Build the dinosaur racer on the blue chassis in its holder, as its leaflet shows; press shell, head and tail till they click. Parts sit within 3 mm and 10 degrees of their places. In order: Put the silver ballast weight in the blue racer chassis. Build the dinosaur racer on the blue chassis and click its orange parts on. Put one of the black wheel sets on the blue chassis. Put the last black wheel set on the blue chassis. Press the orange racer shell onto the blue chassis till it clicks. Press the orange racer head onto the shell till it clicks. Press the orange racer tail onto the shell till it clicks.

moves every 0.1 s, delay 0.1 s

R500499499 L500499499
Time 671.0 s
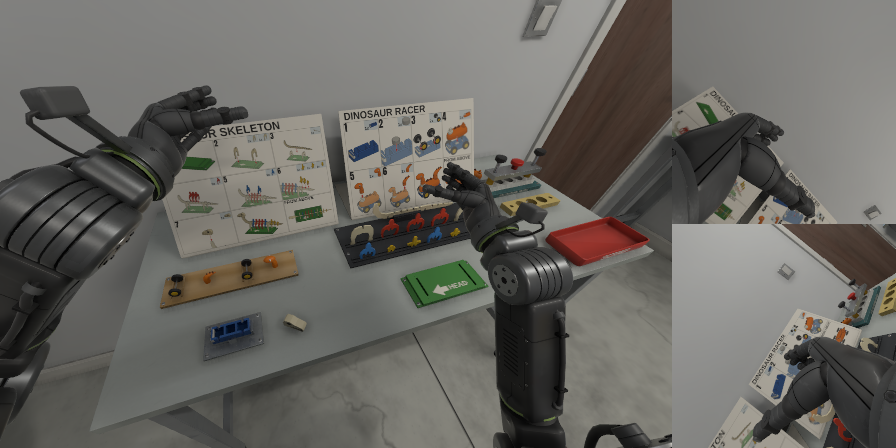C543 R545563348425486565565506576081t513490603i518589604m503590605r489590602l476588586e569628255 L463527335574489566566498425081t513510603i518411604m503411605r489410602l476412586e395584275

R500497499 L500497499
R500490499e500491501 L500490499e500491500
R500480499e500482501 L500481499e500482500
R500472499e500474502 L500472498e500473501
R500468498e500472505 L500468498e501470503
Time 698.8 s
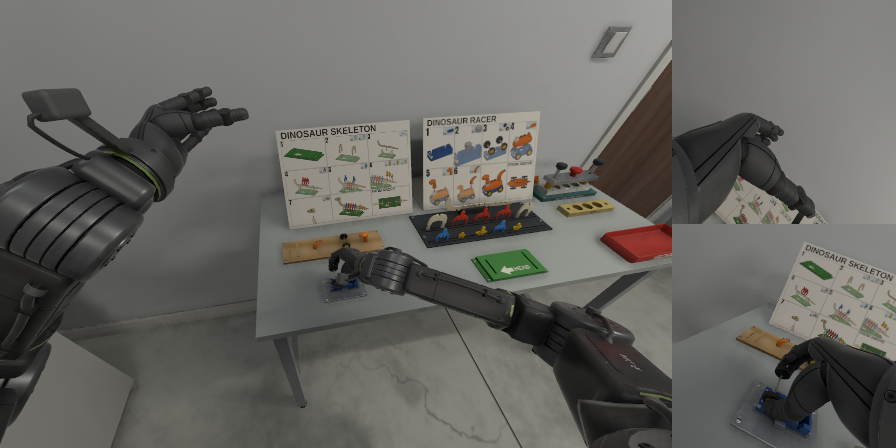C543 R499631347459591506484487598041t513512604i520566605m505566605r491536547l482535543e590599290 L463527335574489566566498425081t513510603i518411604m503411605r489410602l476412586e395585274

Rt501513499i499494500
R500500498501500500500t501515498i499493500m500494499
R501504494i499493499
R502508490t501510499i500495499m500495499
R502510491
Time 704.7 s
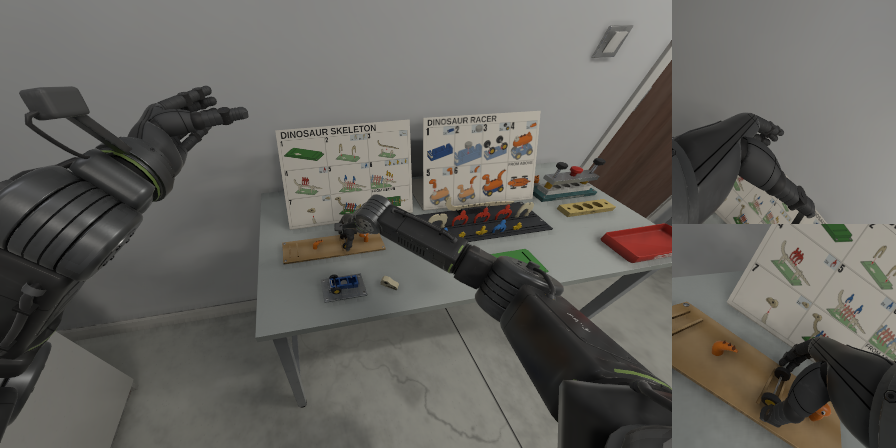C543 R507638383483599497482500598056t513505604i520574606m506574605r492534555l482533550e572591307 L463527335574489566566498425081t513510603i518411604m503411605r489410602l476412586e395584274

hold
hold
hold
R500498499
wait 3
R500500499t500503500m500497500
Rt500505500i499498500m500495500
Rm500495500
Rt500505500m500495500
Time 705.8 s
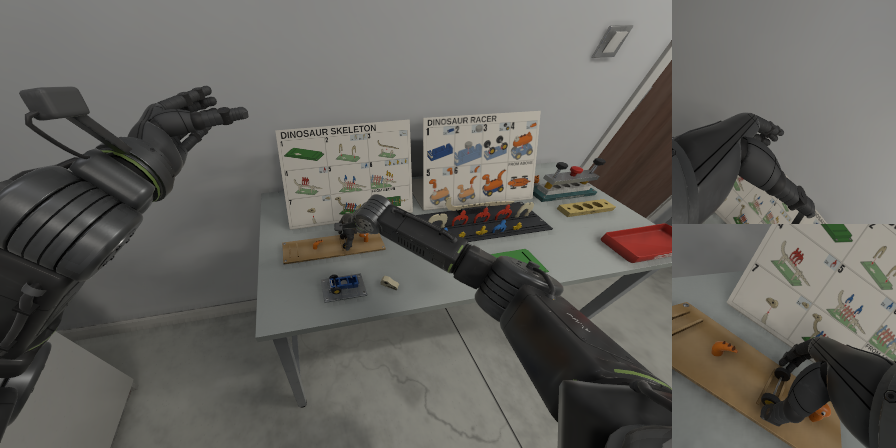C543 R506638383483598497482500598052t513507605i520573606m506571606r492534555l482533550e571591307 L463527335574489566566498425081t513510603i518411604m503411605r489410602l476412586e395584274

Rt499504500i500498500m500495500
Rt499504500m500494500
Rt500499500i500498500m500499500
Ri500497500
hold
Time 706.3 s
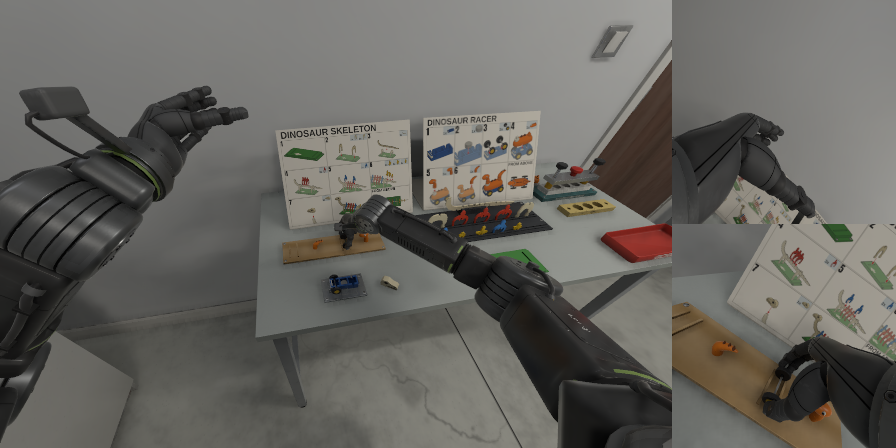C543 R506638383483598497482500598045t513511605i520570606m506566606r492534555l482533550e571591307 L463527335574489566566498425081t513510603i518411604m503411605r489410602l476412586e395584274

R500498499i500496500
R500491499i500495500
R500483498i500495500e503491504
R501476493500500501500i500494500
R502474486501500502500t500506500i500497499m500497499
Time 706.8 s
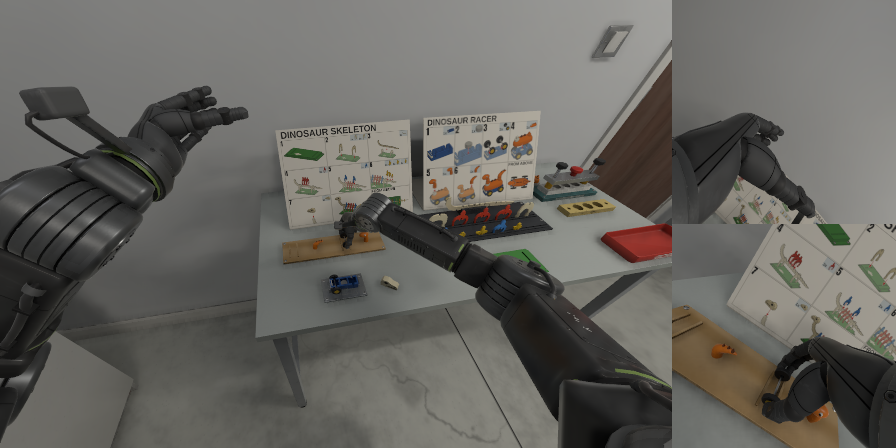C543 R506635383483598497482500598044t513509605i520565606m506566606r492534555l482533550e572590307 L463527335574489566566498425081t513510603i518411604m503411605r489410602l476412586e395584274

R504475473502500505500t501512499i500496499m500494499r500500498l500500498
R505479460503500507500t501517498i499495498m500493498
R507487448504500511500t501515498i499493499r500500497l501500498
R508496442504500513500t501515498i499492499m499493498l501500498
R508504442504499514500r500500498
